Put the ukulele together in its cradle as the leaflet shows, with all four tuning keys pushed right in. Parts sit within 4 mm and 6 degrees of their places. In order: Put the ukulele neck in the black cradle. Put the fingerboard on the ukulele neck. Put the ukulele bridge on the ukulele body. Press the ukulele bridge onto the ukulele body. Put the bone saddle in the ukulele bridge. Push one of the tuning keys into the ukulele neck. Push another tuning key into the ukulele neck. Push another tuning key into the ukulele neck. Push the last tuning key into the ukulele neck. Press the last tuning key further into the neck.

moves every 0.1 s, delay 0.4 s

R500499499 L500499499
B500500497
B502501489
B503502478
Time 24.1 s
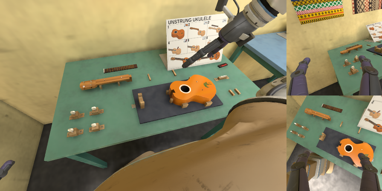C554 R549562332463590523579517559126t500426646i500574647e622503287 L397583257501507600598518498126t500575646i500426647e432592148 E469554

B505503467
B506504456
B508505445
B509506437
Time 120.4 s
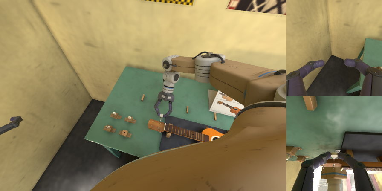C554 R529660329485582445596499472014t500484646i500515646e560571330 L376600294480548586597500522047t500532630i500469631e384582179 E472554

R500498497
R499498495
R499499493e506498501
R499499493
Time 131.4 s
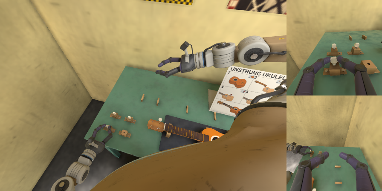C554 R520590351416547526530500596027t500478646i500521646e623534305 L449662310528526593596500471014t500515646i500484646e427610199 E472554

L499457499
L499457499
L500461499
L500469499
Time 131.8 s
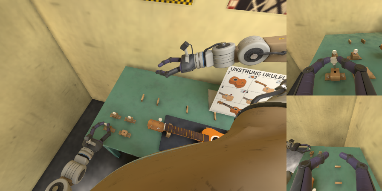C554 R520590351416547526530500596027t500478646i500521646e623534305 L449652310528526592596500471014t500515646i500484646e426609194 E472554

L500478499
L500488499
hold
L499498498
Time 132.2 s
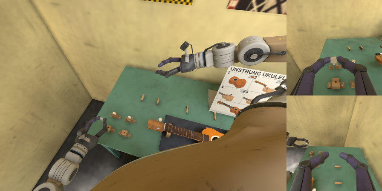C554 R520590351416547526530500596027t500478646i500521646e623534305 L449635310528526592596500471014t500515646i500484646e424608190 E472554

hold
hold
L500499499 B499500495
B498499487
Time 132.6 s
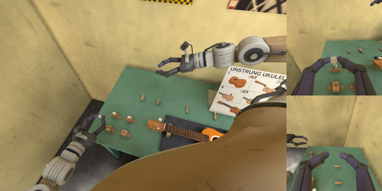C554 R520590351416547526530500596027t500478646i500521646e623534305 L449630310528526592596500471014t500515646i500484646e423608189 E472554

B497498477
B496497467
B494496458
B493495449
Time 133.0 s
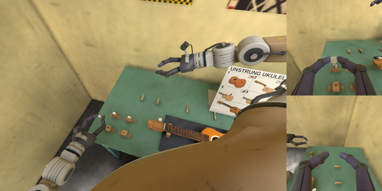C554 R520590351416547526530500596027t500478646i500521646e623534305 L449630310528526593596500471014t500515646i500484646e423608189 E472554

B492495441
B491495433
B490494429
B489494422
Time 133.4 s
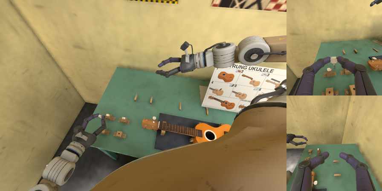C554 R520590351416547526530500596027t500478646i500521646e623534305 L449630310528526593596500471014t500515646i500484646e423608189 E472554

B488494420
B488493418
B488493415
B488493415
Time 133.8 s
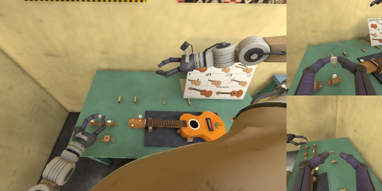C554 R520590351416547526530500596027t500478646i500521646e623534305 L449630310528526593596500471014t500515646i500484646e423608189 E472554

B488494417
B489494418
B489494421
B490494427
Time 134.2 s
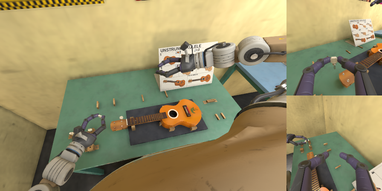C554 R520590351416547526530500596027t500478646i500521646e625534301 L449630310528526593596500471014t500515646i500484646e422608191 E472554

B490494433
B491495440
B493496448
B494496456
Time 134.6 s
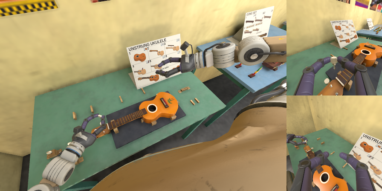C554 R520590351416547526530500596027t500478646i500521646e623534305 L449630310528526593596500471014t500515646i500484646e423608189 E472554

B495497464
B496498473
B498499485
hold
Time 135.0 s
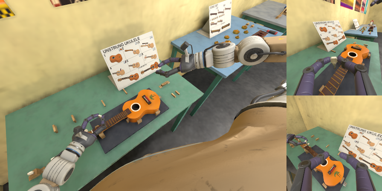C554 R519590351416547526530500596027t500478646i500521646e624534303 L448630310528526593596500471014t500515646i500484646e422608190 E472554

hold
L497499499499499500500 B500500500
L486501502495494503500
L473505506490489506500
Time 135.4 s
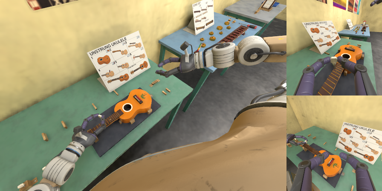C554 R519590351416547526530500596027t500478646i500521646e622534305 L448630310528526593596500471014t500515646i500484646e423608189 E472554

L459512508484483507500
L450519507480479507500
L445522504477476506500
L445524500475475503500
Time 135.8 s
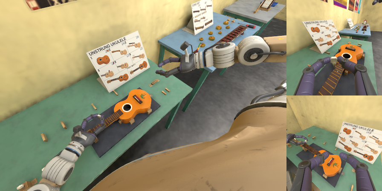C554 R520590351416547526530500596027t500478646i500521646e623534305 L446630311524529593597501474014t500515646i500484646e423608189 E472554

L448523496474475500500e500499538
L452523492473475497500e491495543
L457521489473476493500e489492546
L463518487473477490500
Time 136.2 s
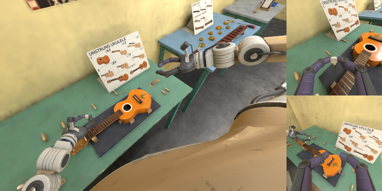C554 R520590351416547526530500596027t500478646i500521646e623534305 L426638314496554584600507501014t500515646i500484646e427609197 E472554

L470515485472478487500
L478513484472480484500
L487510484473483481500
L494507485475485479500
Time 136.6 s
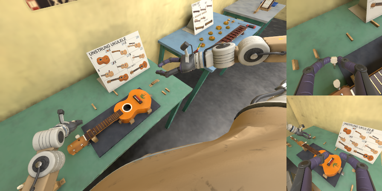C554 R520590351416547526530500596027t500478646i500521646e623534305 L406649311475581554595509531014t500515646i500484646e426608212 E472554

L501505485477488479500
L505504487480492481500
L507504488485495484500
L507504490490496489500
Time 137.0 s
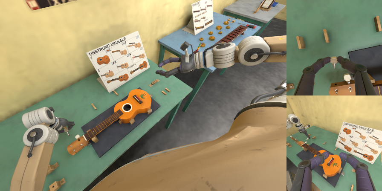C554 R520590351416547526530500596027t500478646i500521646e623534305 L396656303486598512584506554014t500515646i500484646e424601231 E472554

L505503493495498494500
hold
hold
hold
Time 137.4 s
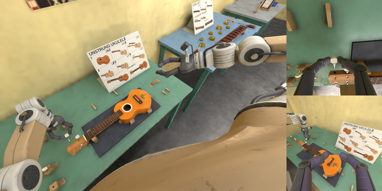C555 R520590350416547526530500596027t500478646i500521646e623533304 L398659297513598483577500564014t500515646i500484646e420589247 E472554

L500499496500499501500
L500499495501499501500
L501499494501499501500
L501499495
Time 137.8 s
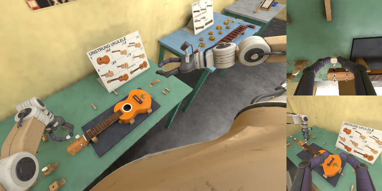C554 R520590350416547526530500596027t500478646i500521646e623533305 L400660296519596479576499565014t500515646i500484646e419586250 E472554

hold
L500498498
hold
hold
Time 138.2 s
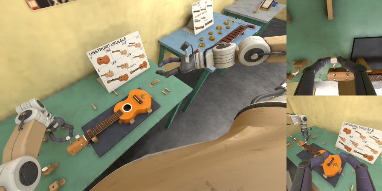C554 R520590350416547526530500596027t500478646i500521646e623533304 L400660295518596480575500566014t500515646i500484646e420589248 E472554

hold
L501499497
L502498496
L503498495
L504498494
L504499494501500499500
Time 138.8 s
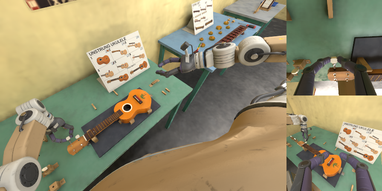C554 R520590350416547526530500596027t500478646i500521646e623533304 L400660295518596480575500566014t500515646i500484646e420589247 E472554

L504499493
L503499494
L502498495
L501498497500500499500
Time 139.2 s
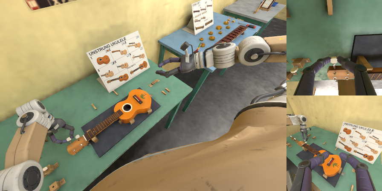C554 R520590350416547526530500596027t500478646i500521646e623533305 L402660293518596480575500566014t500515646i500484646e421591245 E472554

hold
hold
Lt500489496i500514495
Lt500496498i500506498
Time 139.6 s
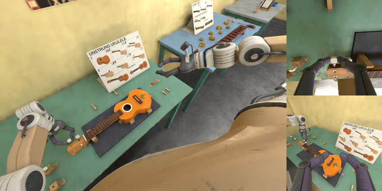C554 R520590350416547526530500596027t500478646i500521646e623534305 L403660292519596481575499566014t500515646i500484646e422594243 E472554

Lt500501500i500499500
Lt500503500i500497500
Lt500505500i500495500
hold
Lt500504500i500498500
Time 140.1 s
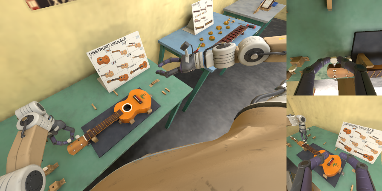C554 R520590350416547526530500596027t500478646i500521646e623534305 L403660292519596481575498566015t500515646i500483646e422593243 E472554

hold
L499499499
L496499502t500501500
L492499506i500499500
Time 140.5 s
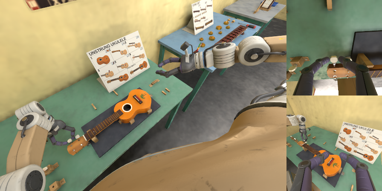C554 R520590350416547526530500596027t500478646i500521646e623534305 L403660292519596481575498566024t500520646i500479646e422593243 E472554

L490499506
L488499503
L487499496
L488499491
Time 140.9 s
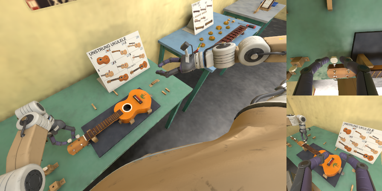C554 R520590350416547526530500596027t500478646i500521646e623534305 L402660292519596481575498566027t500522646i500479646e421593244 E472554

L493499489
L498499490
L502499491
L503499493
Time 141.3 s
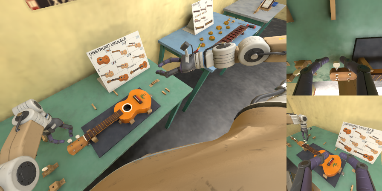C555 R520590350416547526530500596027t500478646i500521646e623533304 L398660294520596481575498566028t500522646i500478646e418589247 E472554

L503499494
L502499495
hold
hold
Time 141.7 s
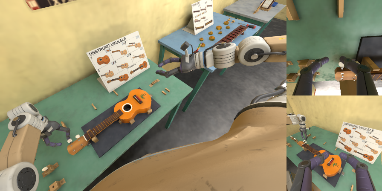C554 R520590350416547526530500596027t500478646i500521646e623533305 L396660291519596481575498566028t500522646i500478646e418592244 E472554

hold
L498492501
L496485503
L496475501502500502500
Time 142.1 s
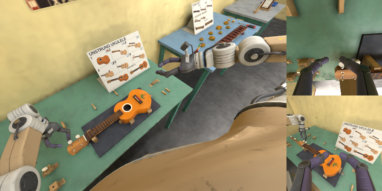C554 R520590350416547526530500596027t500478646i500521646e623534305 L397660289519596481575498566028t500522646i500478646e419593242 E472554

L496470496504500504500
L496478488508500507500
L494491482513500512500
L492503475518499517500
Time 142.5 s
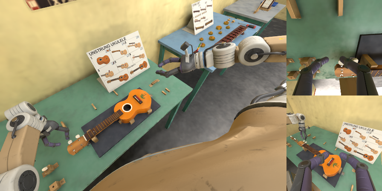C554 R520590350416547526530500596027t500478646i500521646e623534305 L396656290519596481575498566028t500522646i500478646e418593243 E472554

L491508471522499520500
L491508469524500521500
L491506467525500522500
L493501468523499521500e530504425
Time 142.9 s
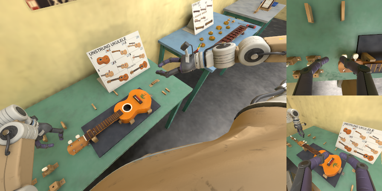C554 R520590350416547526529500596027t500478646i500521646e623533304 L394650286505600496575499566028t500522646i500478646e419600232 E472554

L494498469521499520500e533496430
L496495470520500519500e533489437
L497495470519499518500
L499497471518499516500
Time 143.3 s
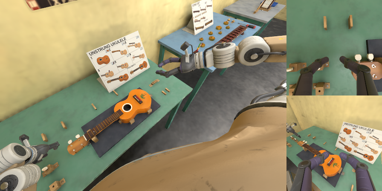C554 R520590351416547526529500596027t500478646i500521646e623534305 L389652275476593529575499566028t500522646i500478646e428610202 E472554

L500502473516500514500
L500508480511500511500
L499512486507500507500
L499509493504500504500
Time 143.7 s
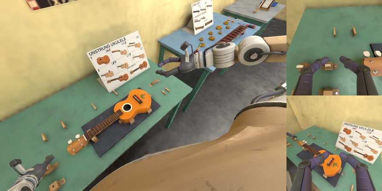C554 R520590351416547526529500596027t500478646i500521646e623534305 L387650264454573551574500567028t500522646i500478646e441606176 E472554

hold
L500500498
hold
L499500499t500502500i500498500
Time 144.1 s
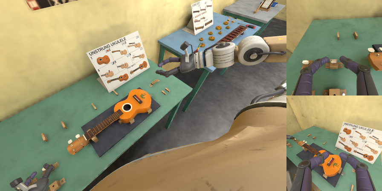C554 R520590351416547526530500596027t500478646i500521646e623534305 L387654257445557561574500567028t500522646i500478646e446600163 E472554

L497506500
L496512502500500499500
L495515502
L495516503
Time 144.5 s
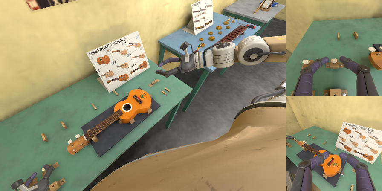C554 R520590351416547526530500596027t500478646i500521646e623534305 L387654257445557561574501567028t500523646i500478646e446600163 E472554

L496514502
L497510502
hold
L500501499
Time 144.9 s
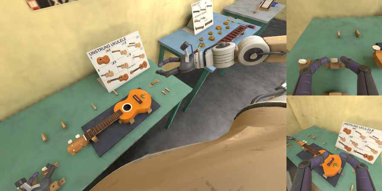C554 R520590351416547526530500596027t500478646i500521646e623534305 L386659258445557561574500567032t500524646i500476646e445601165 E472554

hold
hold
Lt500495500i500505500
hold
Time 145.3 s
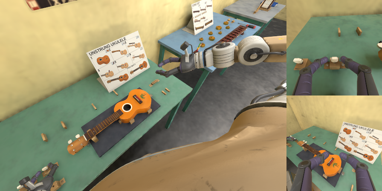C554 R520590351416547526530500596027t500478646i500521646e623534305 L385663259445558561574500567032t500524646i500476646e443603168 E472554

Lt500495500
Lt500495500i500505500
Lt500495500i500505500
Lt500495500
Lt500499500i500501500
Lt500495498i500508497
